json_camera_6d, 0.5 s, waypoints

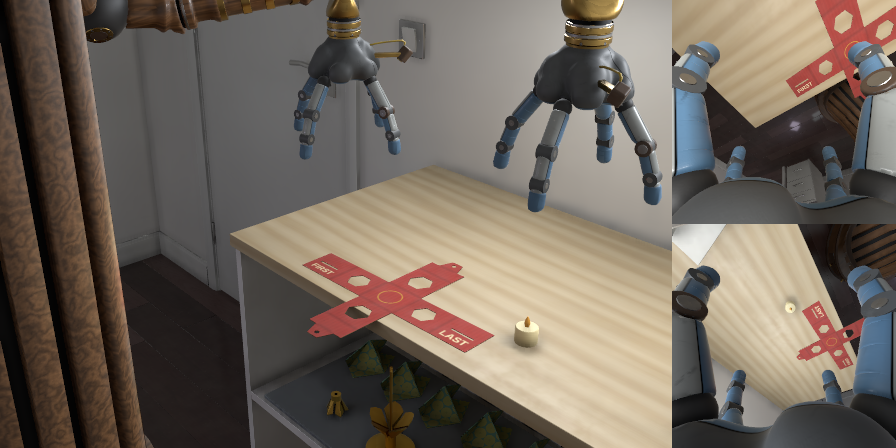R 327 -69 1135, 2 91 42, -78 -25 57, 195, tips 0 -110 179, 109 0 179, 0 109 179, -109 0 179. L 17 -166 1513, 2 91 42, 78 25 -57, 195, tips 0 110 179, 110 0 179, 0 -110 179, -110 0 179. Base. Camera 725, -2 -91 -42
{"right": {"position": [0.327, -0.069, 1.135], "rotation": [-0.627, 0.336, -0.703, -0.779, -0.251, 0.575], "gripper": 0.195, "thumb": [0.000, -0.110, 0.179], "index": [0.109, 0.000, 0.179], "middle": [0.000, 0.109, 0.179], "ring": [-0.109, 0.000, 0.179]}, "left": {"position": [0.017, -0.166, 1.513], "rotation": [0.626, -0.334, 0.704, 0.779, 0.250, -0.574], "gripper": 0.195, "thumb": [0.000, 0.110, 0.179], "index": [0.110, 0.000, 0.179], "middle": [0.000, -0.110, 0.179], "ring": [-0.110, 0.000, 0.179]}, "base": [0.000, 0.000, 0.000]}

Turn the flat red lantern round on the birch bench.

{"right": {"position": [0.327, -0.068, 1.135], "rotation": [-0.627, 0.336, -0.703, -0.779, -0.250, 0.575], "gripper": 0.195, "thumb": [0.000, -0.110, 0.179], "index": [0.109, 0.000, 0.179], "middle": [0.000, 0.109, 0.179], "ring": [-0.109, 0.000, 0.179]}, "left": {"position": [0.017, -0.166, 1.512], "rotation": [0.626, -0.336, 0.703, 0.779, 0.250, -0.574], "gripper": 0.195, "thumb": [0.000, 0.110, 0.179], "index": [0.110, 0.000, 0.179], "middle": [0.000, -0.110, 0.179], "ring": [-0.110, 0.000, 0.179]}, "base": [0.037, 0.104, -0.156]}
